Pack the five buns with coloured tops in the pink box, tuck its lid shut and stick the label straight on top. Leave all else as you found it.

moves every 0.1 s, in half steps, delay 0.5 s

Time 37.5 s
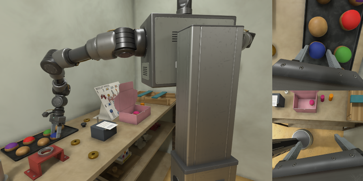C511 R598523523459591510524500597110e684468498 L372610452485596479419500558060e400497430

hold
hold
hold
hold
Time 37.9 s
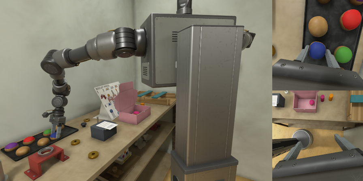C511 R598523523459591510524500597110e684468498 L372610452485596479419500558055e401497430

L500488500
L503472501
L509442504500502500500
L518418508499504498500
L531400509499508498500
L543394514499510498500
L557396517499514498500
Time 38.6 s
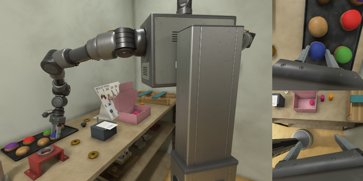C511 R598523523459591510524500597110e684468498 L372609452485596479419500558051e400497429

L564402522498516497500
L575410525496518498500e497464499
Re500500500 L582416528496518498500e503458517
L593430531496520498500e507450535
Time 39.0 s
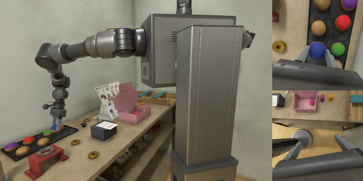C511 R598523523459591510524500597110e684468498 L375595453485597479420501560051e398489423

L603442532498520497500e511446547
L610458532498520497500e516450562
L612472531499520498500e522458573
L617486533499520498500e529458588
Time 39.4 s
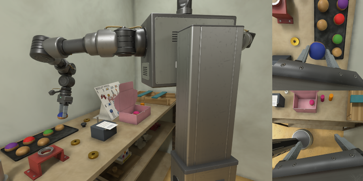C511 R598523523459591510524500597110e684468498 L385578456484597480426501567051e397481418

L619498532499520498500e540466599
L618504534501518497500
L617512533501518497500
L618516534501518497500
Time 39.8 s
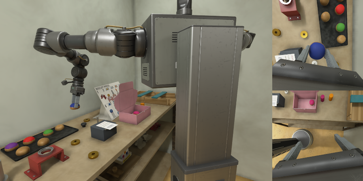C511 R598523523459591510524500597110e684468498 L405565463483597482436503577051e398472426

L617522533501518497500
L615524536501518497500e578512607
L612524540502518499500e585512603
L610522544502518499500e592512596
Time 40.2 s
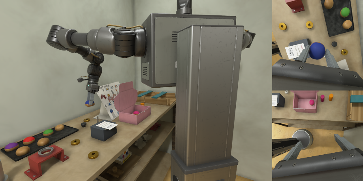C511 R598523523459591510524500597110e684468498 L427563470480597484447503585051e405466444

L612522547502520499500e601516591
L606522553502520499500e598516579
L603520560502520499500
L598522567503520498500
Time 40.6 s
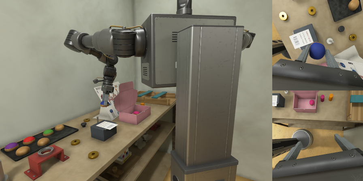C511 R598523523459591510524500597110e684468498 L447566475480597487456503590051e418467465

L593518575503522498500
L587518581502524499500
L583516588502524499500
L576514592502522499500
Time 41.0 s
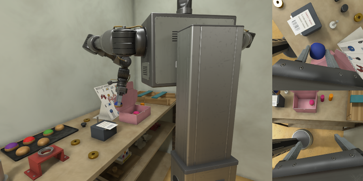C511 R598523523459591510524500597110e684467498 L471571486479597491470502595051e437470483

L571514600503522498500
L566516600502522499500
L564522599502522499500
L557530592502522499500
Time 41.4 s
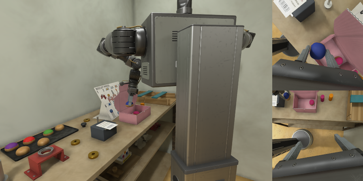C511 R598523523459591510524500597110e684467498 L489575500478597495484502599051e456474493

L550538580503518498500
L532538553502512499500
L515532529502506499500
L503520510
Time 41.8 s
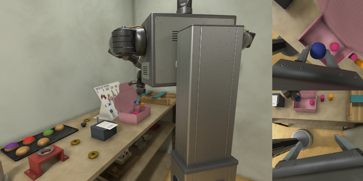C511 R598523523459591510524500597110e684467498 L503578518478598499498501600051e473477499

hold
hold
hold
hold
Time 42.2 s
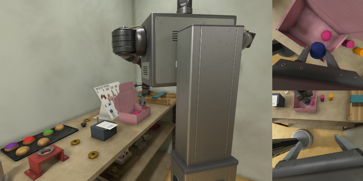C511 R598523523459591510524500597110e684467498 L513585534479598502510501599051e489483500

hold
hold
L498510501
L498522501
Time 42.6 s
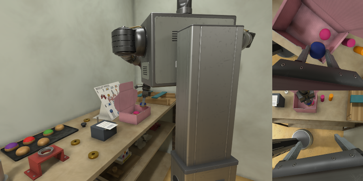C511 R598523523459591510524500597110e684467498 L514587535479598502511500599051e490485500

L498544501
L500560500
L498572501
L498572501e514572489
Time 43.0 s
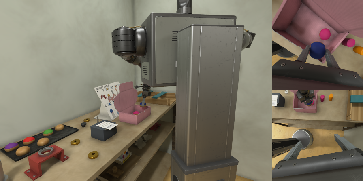C511 R598523523459591510524500597110e684467498 L514587535479598502511500599051e490485500

L498560501
L499546498
L500530500
L500522500500500500510
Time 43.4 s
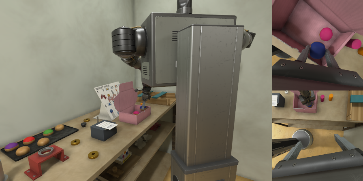C511 R598523523459591510524500597110e684467498 L513596535479598502511500599051e492491500

L500512500e501516495
hold
hold
hold
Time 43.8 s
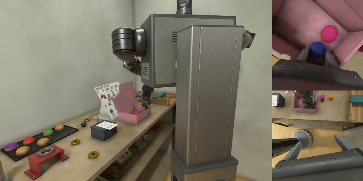C511 R598523523459591510524500597110e684468498 L513608535479598502511501599051e495502498

L500500500
hold
hold
hold
